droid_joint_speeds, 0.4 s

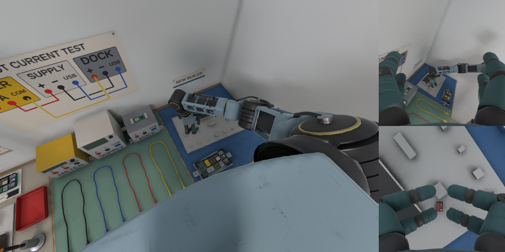R joints 38 28 -61 72 44 -99 -101, 428 -242 42, -26 -29 -92, -75 66 1, 13, tips 19 -14 109, 19 14 109, -19 14 109, -19 -14 109. L joints 42 52 18 94 -51 94 -99, 428 313 651, 25 -96 -7, -88 -26 40, 112, tips 19 66 131, 19 -66 131, -19 -66 131, -19 66 131. Torso joints 899. Base. Head -28 60. Camera 113 -30 720, 44 -24 -87, -48 -88 0

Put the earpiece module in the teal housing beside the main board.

[0.01, -0.03, 0.01, -0.08, 0.01, 0.03, -0.03, 0.88, 0.000, 0.000, 0.000, 0.000, 0.000, 0.000, 0.000, 0.000, 0.000, 0.000, 0.000, 0.000, 0.00, 0.00, 0.00, -0.01, 0.00, 0.00, 0.00, 0.00, 0.000, 0.000, 0.000, 0.000, 0.000, 0.000, 0.000, 0.000, 0.000, 0.000, 0.000, 0.000, 0.000, 0.000, 0.000, 0.000, 0.00, 0.00]
